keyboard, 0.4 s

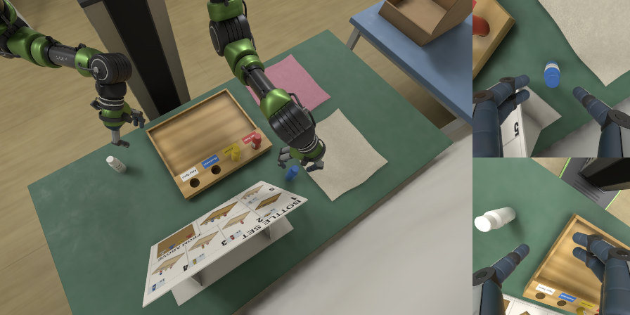R -332 718 387, 2 100 1, 36 -1 93, 60, tips 0 -39 146, 12 38 146, -12 38 147. L 194 716 276, 0 100 0, 96 0 -28, 60, tips 0 39 146, 12 -38 146, -12 -38 146. Base. Camera 844, 1 92 39, 100 -1 0

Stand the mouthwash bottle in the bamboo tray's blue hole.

R> a44 r1 s55 e4 j1 x1
